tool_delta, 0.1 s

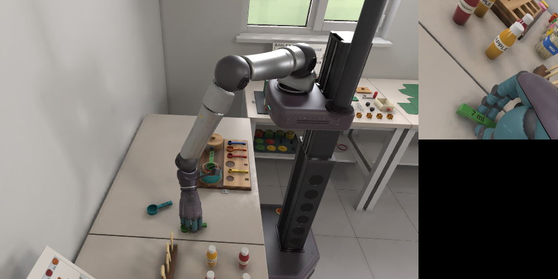R -36 826 611, 0 100 0, 17 0 -99, 12, tips 15 33 125, 24 60 126, 6 61 126, -10 40 66, -22 39 59. Base. Camera 845, 1 59 81, 100 -2 0

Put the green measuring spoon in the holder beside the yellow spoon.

R500500500500500500488t500503500i500497500m500498500r500500500l500500500 B500500500
